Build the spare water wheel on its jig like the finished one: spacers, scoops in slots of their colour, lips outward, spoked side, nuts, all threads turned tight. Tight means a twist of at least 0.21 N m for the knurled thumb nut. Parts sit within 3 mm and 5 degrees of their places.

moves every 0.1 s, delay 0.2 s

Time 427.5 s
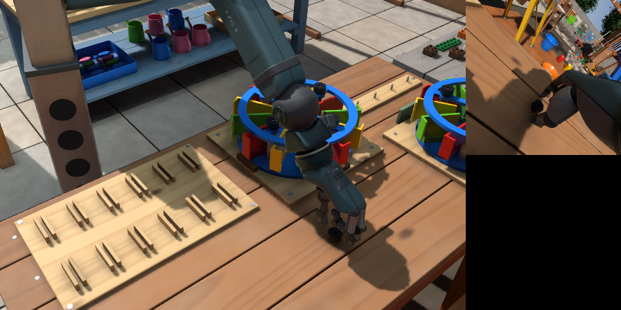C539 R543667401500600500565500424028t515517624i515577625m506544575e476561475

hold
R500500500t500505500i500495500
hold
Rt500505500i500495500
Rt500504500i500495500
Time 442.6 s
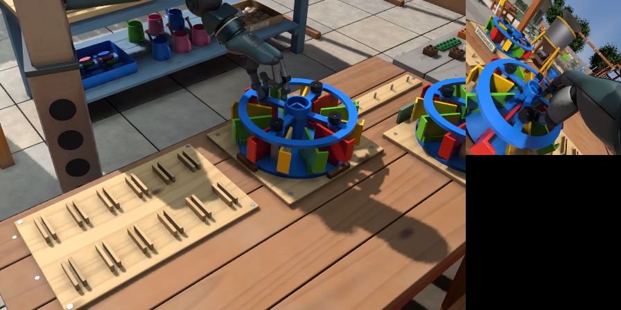C539 R516640474521596484577473442022t510523623i515578626m506543574e473509502

R507501513500497500500t506494501
R511501510500497500500t508498501
R513500504500497500500t507502501
R514500499t505504501
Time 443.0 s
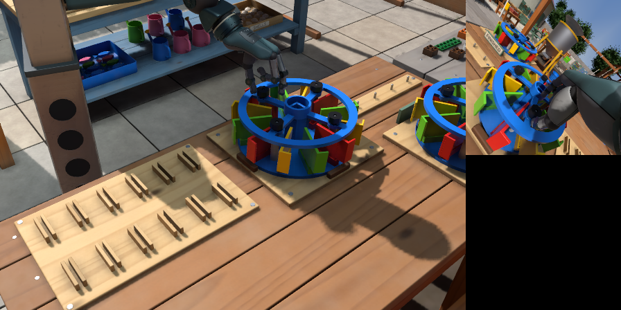C539 R517640480522596485579473445036t511510624i515578626m506543574e475509504

R512499494t503507500
R509500490500501500500t501508500
R504499486500502500500t498509499
R498500485500503500500t495509499
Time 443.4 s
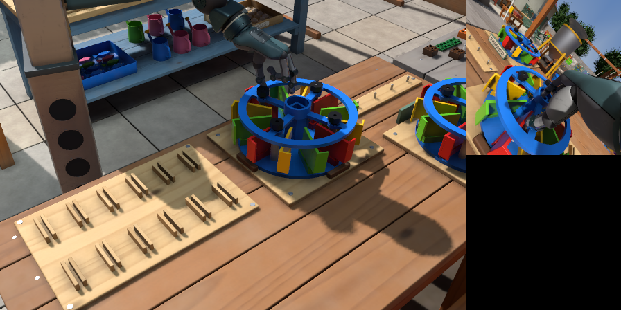C539 R521640480522596485581474447037t519509625i515578626m506543574e476509505

R493500487500503500500t492507499
R488500491500503500500
R485501497500502500500t489497500
R485502502500501500500t490493501
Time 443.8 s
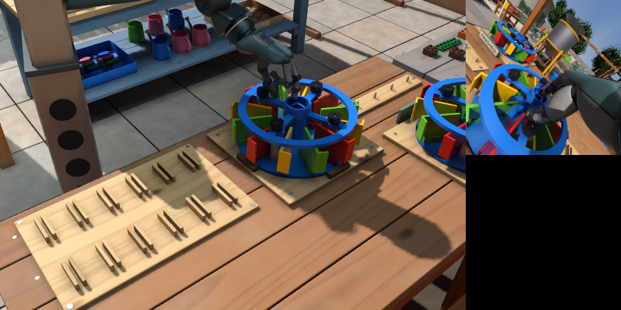C539 R521640473521596485578474443021t521524623i515578626m506543574e474509502

R487502507t493490501
R488501511t496488501
R492501516500498500500t500488501
R496501518500497500500t503491501
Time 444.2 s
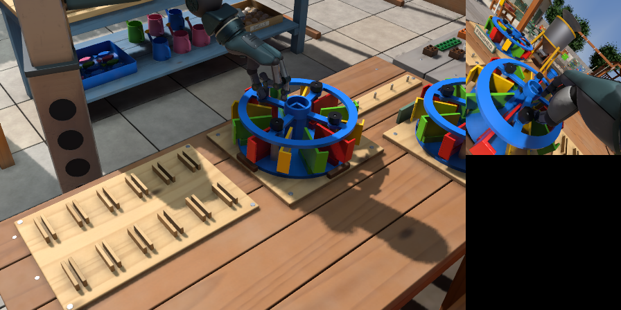C539 R516640474521596484577474441021t510524623i515578626m506543574e473509502

R499500512t505499501
R500500504500499500500t505502500
hold
Rt502502500
